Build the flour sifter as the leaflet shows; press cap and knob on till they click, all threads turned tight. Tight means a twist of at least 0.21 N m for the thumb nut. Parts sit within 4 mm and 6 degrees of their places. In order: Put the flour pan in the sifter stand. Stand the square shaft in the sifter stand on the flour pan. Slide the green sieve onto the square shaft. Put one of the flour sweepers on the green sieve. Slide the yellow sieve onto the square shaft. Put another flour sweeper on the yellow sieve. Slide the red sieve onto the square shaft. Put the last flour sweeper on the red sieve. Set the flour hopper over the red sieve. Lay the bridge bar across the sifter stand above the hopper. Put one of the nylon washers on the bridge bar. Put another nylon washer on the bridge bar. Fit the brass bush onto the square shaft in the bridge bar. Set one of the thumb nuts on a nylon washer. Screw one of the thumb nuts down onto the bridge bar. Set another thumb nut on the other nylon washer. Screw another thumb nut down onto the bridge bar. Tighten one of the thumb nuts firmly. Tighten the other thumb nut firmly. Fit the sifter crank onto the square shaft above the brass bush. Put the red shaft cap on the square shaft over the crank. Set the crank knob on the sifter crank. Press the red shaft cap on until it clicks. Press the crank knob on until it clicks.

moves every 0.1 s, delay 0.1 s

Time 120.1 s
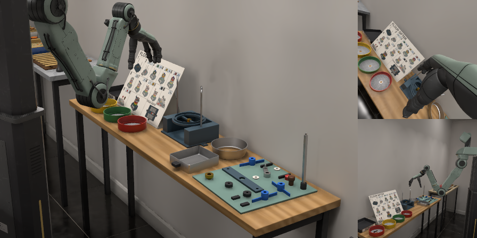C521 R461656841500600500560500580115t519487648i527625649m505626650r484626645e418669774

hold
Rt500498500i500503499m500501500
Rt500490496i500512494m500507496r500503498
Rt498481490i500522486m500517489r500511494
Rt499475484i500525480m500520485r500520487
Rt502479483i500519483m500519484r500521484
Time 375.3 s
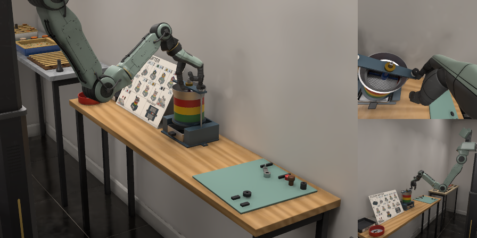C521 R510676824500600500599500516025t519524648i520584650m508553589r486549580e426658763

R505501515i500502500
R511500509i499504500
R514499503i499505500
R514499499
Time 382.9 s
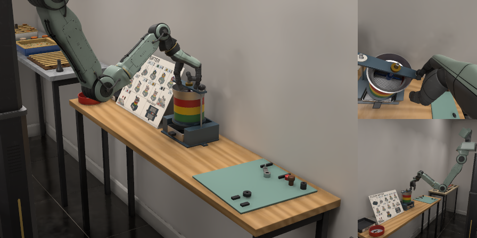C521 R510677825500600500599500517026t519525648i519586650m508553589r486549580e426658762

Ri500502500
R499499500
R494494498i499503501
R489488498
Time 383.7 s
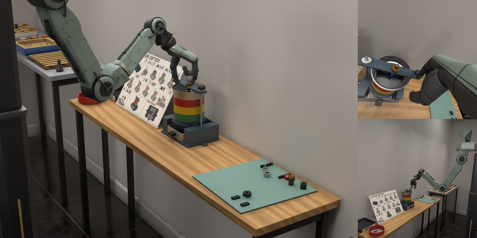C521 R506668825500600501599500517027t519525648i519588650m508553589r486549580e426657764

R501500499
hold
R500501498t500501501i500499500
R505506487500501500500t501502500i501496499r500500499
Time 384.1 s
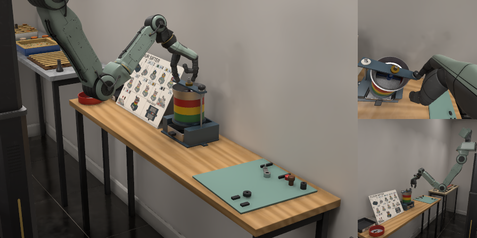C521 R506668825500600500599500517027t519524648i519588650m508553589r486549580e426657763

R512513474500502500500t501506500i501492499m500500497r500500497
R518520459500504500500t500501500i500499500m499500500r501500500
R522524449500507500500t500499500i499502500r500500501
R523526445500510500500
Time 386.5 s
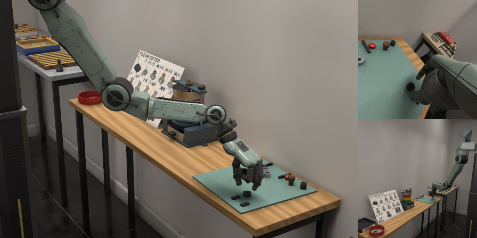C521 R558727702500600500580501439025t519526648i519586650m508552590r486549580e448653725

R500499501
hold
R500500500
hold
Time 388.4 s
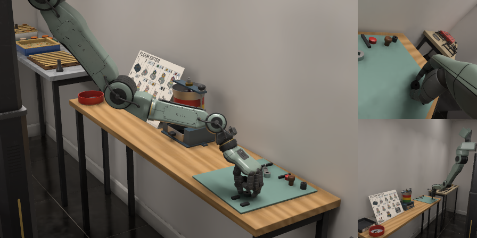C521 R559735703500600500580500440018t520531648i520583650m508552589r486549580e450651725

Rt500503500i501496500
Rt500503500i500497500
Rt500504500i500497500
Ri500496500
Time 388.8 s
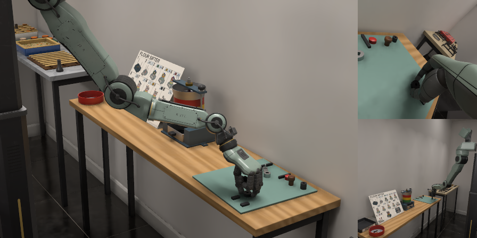C521 R559735703500600500580500440013t520534649i521579650m508552589r486549580e450651725

Rt500501500i500498500
Rt500504499i500495499m500500498r500500498
Rt500509497i501491497m500500496r500500496
hold
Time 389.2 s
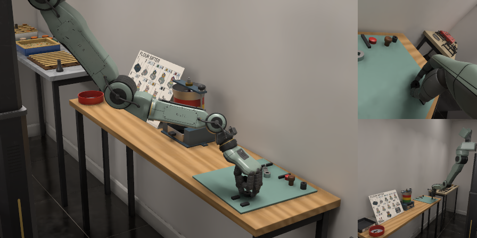C521 R559735703500600500580500440011t520535648i521578650m508553588r486549578e450651725

Rt500510498i501490498m500500496r500500496
Rt501510498i501491498m500500496r500500497
Rm500500496r500500497
Rm500500496r500501497
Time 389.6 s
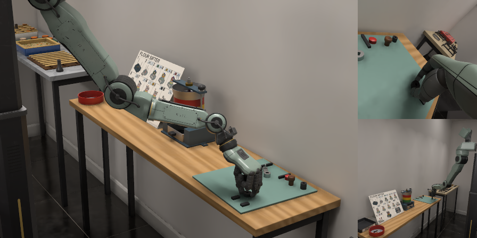C521 R559735703500600500580500440011t520535648i521577650m508553583r486549573e450651725

hold
R500498500m500500496r500501497
R499489503
R497479507500499500500m500501497r500501497
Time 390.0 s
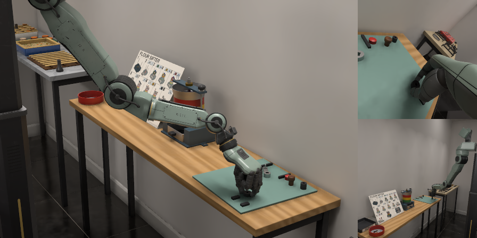C521 R558733703500600500580500440011t520535648i521577650m508553578r486550570e449652725

R493475517
R488475529500497500500
R484473542500495501500
R480471550500493501500
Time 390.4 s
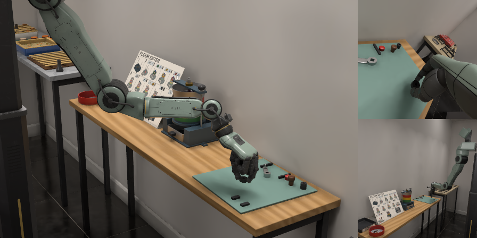C521 R554721715500600500582500443011t520535648i521577650m508554577r486551568e440657730

R478470553501492501500
R477471554501490501500
R477472555500489501500
R475474555500489501500
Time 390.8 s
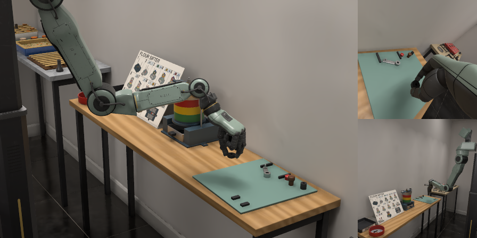C521 R544708738500600500589500455011t520535648i521577650m508554577r486551568e430662736

R475474555501488501500
R475475555501487501500
R475475555501486501500
R475475556501486501500
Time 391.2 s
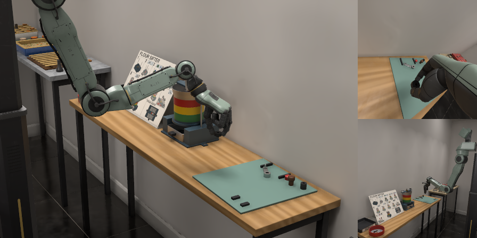C521 R533697762500600500596500473011t520535648i521577650m508554577r486551568e424664740

R474475556501486501500
R474476556501486501500
R474477556501486501500
R475477556501487501500
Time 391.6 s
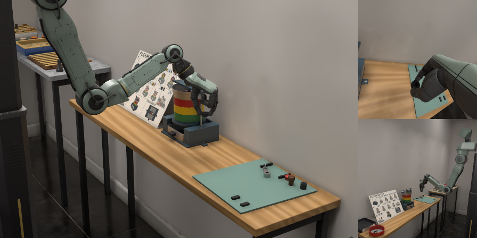C521 R522687786500600500600500493011t520535648i521577650m508554577r486551568e422663746

R476477557501487501500
R476477558500487501500
R476478558500487501500
R477479558501488501500
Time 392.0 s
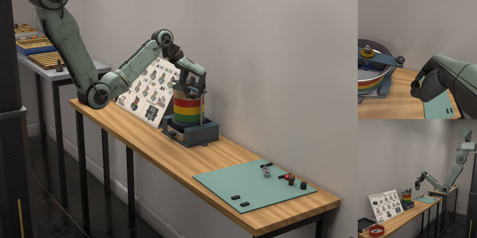C521 R512677811500600500599500512011t520535648i521577650m508554577r486551568e424661755

R478480558501489501500
R480481560501489500500
R482483561501490500500
R484485561501492501500
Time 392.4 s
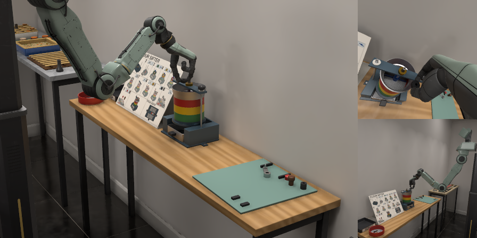C521 R503668837500600500596500528011t520535648i521577650m508554577r486551568e427655769

R487488561501494501500
R490492559501496500500
R495501549
R499508536
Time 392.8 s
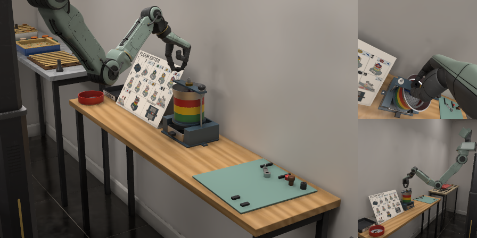C521 R498665862499600500594501534011t520535648i521577650m508554577r486551568e429646783

R501514520
R501515507
R501510500
hold
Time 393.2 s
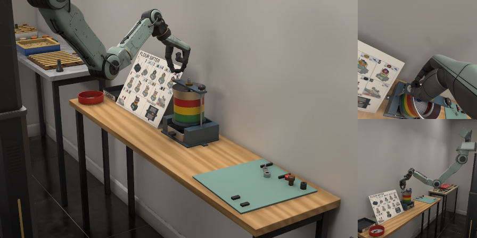C521 R499671868499600501594501534011t520535648i521577650m508554577r486551568e429645785

R500501499
hold
hold
hold
hold
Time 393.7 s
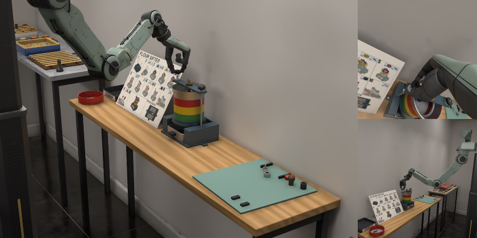C521 R499671867499600501594501534011t520535648i521577650m508554577r486551568e429645785

R500501499
R499503499500500498500
R499505500
R499505500
R500504500501501500500
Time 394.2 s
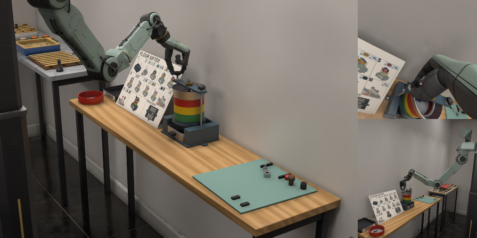C521 R498673867501600501594499534011t520535648i521577650m508554577r486551568e428646784

R500505500501504500500
R500505500500508500500
R500505500499512500500
R500504500500513500500
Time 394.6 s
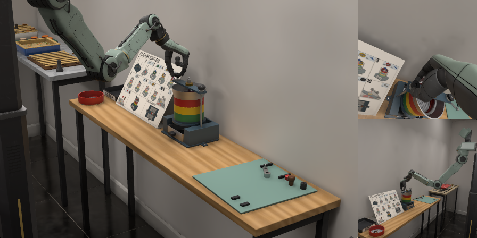C521 R498675867501600501597499523011t520535648i521577650m508554577r486551568e427646786

R500504500500512499500
R500503500500509499500
hold
hold
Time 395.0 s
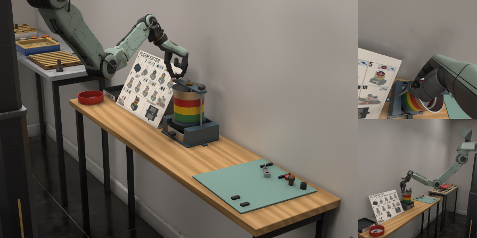C521 R498676867502600502599498510011t519535648i521577650m508554577r486551568e426644788

Rt501507498i501493498m500500499r500501499
Rt500503500i500498500m500500499r500501500
Rt500499500i500501500m500500501r500499500
Rm500500501r500499501
Rt500499500i500501500
Ri500501500
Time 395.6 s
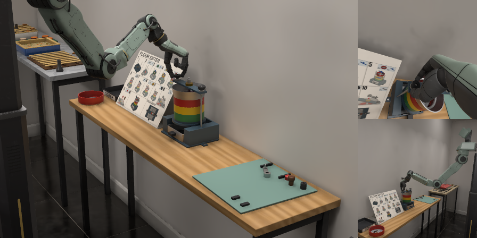C521 R498676867502600501599498510014t519533649i521579650m508554577r486550568e426645788

Rt500497500i499503500
Rt501493500i499507500m500500502r500499503
Rt501491500i499507500m500501505r500499506
Rt501494500i500505500m500500507r500499507
Ri500503500m500500507r500499507
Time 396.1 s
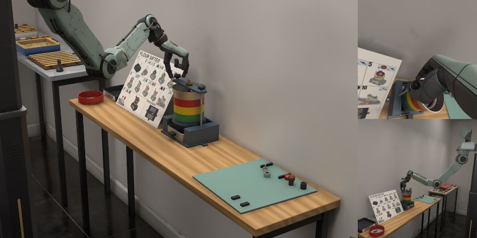C521 R498676867502600501599498510025t519526649i520586650m508554580r486549573e426645788

Rm500500504r500499505
R499500500m500500503
R493499499499496501500m500500503r500500502
R487498498498493502500
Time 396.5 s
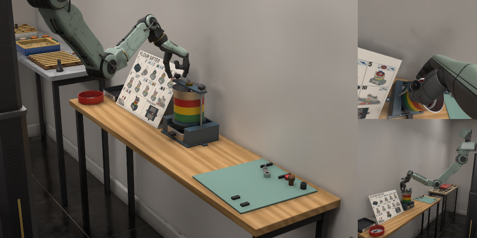C521 R498676867502600501599498511028t520524649i520588650m508554586r486548579e426645787

R488498492499495502500
R490500487m500499502
R489501486i500494500
R486501489i501491499
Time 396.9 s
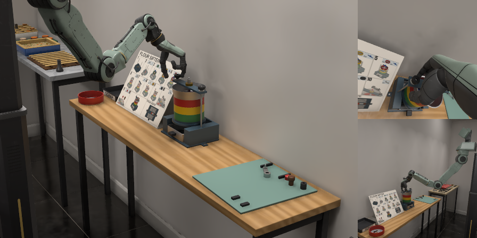C521 R494676864500600500599500517031t520524649i519595650m508553589r486548580e424649783

R483500496i501489499
R482500503i502488499
R485500511i502489499
R490500515500499500500
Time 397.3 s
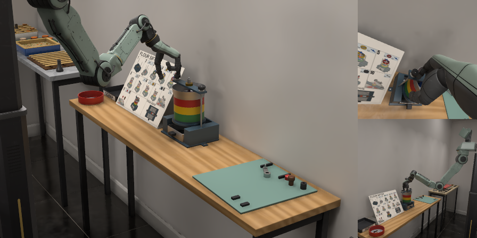C521 R487676862500600500599500516026t520524649i519586650m508552589r486548580e420650783

R496501516
R502501515i499503500
R508500512i499505501
R512499509
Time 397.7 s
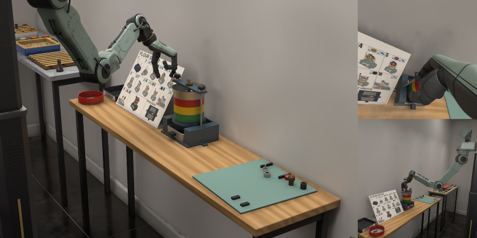C521 R486676869500600500598500517025t520524649i520584649m508552589r486548580e421647787

R514500503i499504501
R516500497i499506501
R515500491
R512500485i498507500
